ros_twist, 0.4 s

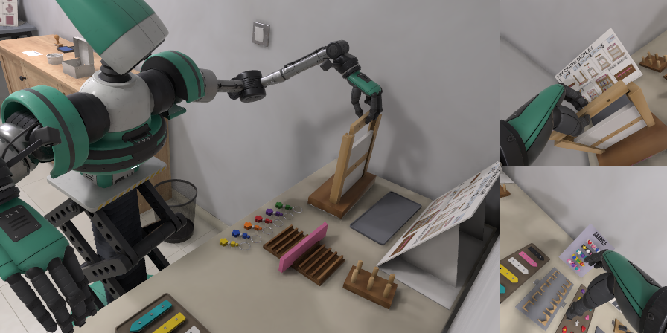R 412 -437 316, 0 0 -100, 100 0 0, 96, tips 15 -12 123, 21 106 124, 4 106 125, -13 107 122, -28 104 102. L 555 485 290, 16 -1 -99, -98 14 -16, 4, tips 16 -40 122, 24 -59 125, 7 -58 125, -10 -43 56, -22 -42 51. Base. Camera 793 -609 738, -42 74 -52, 85 53 6

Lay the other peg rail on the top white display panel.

right_twist: {linear: {x: 0.000, y: 0.000, z: 0.000}, angular: {x: 0.00, y: 0.00, z: 0.00}}
right_gripper: {position: 0.096}
right_thumb: {thumb_x: 0.000, thumb_y: 0.000, thumb_z: 0.000}
right_index: {index_x: 0.000, index_y: 0.000, index_z: 0.000}
right_middle: {middle_x: 0.000, middle_y: 0.000, middle_z: 0.000}
right_ring: {ring_x: 0.000, ring_y: 0.000, ring_z: 0.000}
right_little: {little_x: 0.000, little_y: 0.000, little_z: 0.000}
left_twist: {linear: {x: 0.001, y: 0.000, z: 0.011}, angular: {x: 0.00, y: 0.00, z: 0.00}}
left_gripper: {position: 0.000}
left_thumb: {thumb_x: 0.000, thumb_y: 0.000, thumb_z: 0.000}
left_index: {index_x: 0.000, index_y: 0.000, index_z: 0.000}
left_middle: {middle_x: 0.000, middle_y: 0.000, middle_z: 0.000}
left_ring: {ring_x: 0.000, ring_y: 0.000, ring_z: 0.000}
left_little: {little_x: 0.000, little_y: 0.000, little_z: 0.000}
cmd_vel: {linear: {x: 0.000, y: 0.000}, angular: {z: 0.000}}
